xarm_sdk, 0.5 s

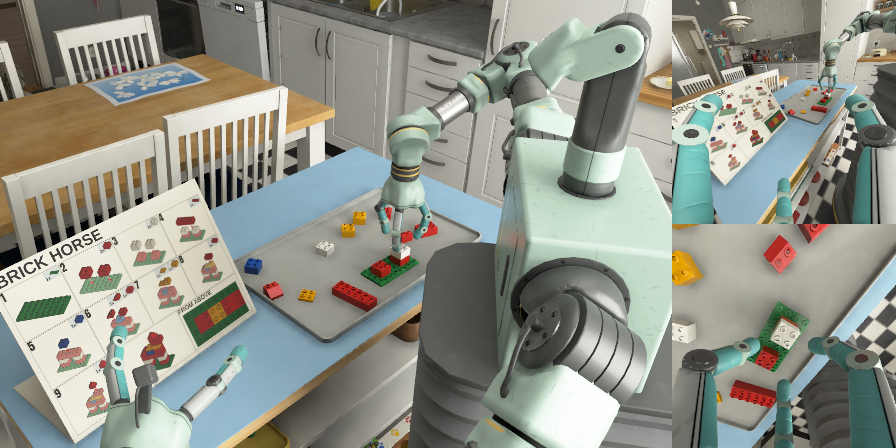R 274 -436 912, 0 0 -100, -83 56 0, 62, tips 0 -39 147, 34 20 147, -34 19 147. L 486 233 1116, 11 -98 -14, -91 -16 38, 142, tips 0 82 147, 71 -41 147, -71 -41 147. Base. Camera 203 729 1676, 15 -83 -54, -98 -19 1
right.set_servo_cartesian([274.0, -435.8, 911.7, -179.9, 0.0, -124.0])
right.set_gripper_position(373)
right.move_thumb(0.0, -39.4, 146.7)
right.move_index(34.0, 19.7, 147.0)
right.move_middle(-33.7, 19.3, 147.1)
left.set_servo_cartesian([485.8, 232.8, 1116.3, 109.7, -65.9, -11.5])
left.set_gripper_position(850)
left.move_thumb(0.0, 82.0, 146.6)
left.move_index(71.1, -41.0, 146.5)
left.move_middle(-71.1, -41.0, 146.5)
base.move(0.0, 0.0, 0.0)

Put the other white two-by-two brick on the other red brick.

right.set_servo_cartesian([389.6, -452.9, 889.7, -180.1, 0.1, -117.0])
right.set_gripper_position(377)
right.move_thumb(0.0, -39.5, 146.7)
right.move_index(34.3, 19.8, 147.0)
right.move_middle(-34.2, 19.5, 147.1)
left.set_servo_cartesian([486.8, 231.9, 1116.0, 109.8, -65.9, -11.5])
base.move(-0.1, -0.1, 0.0)
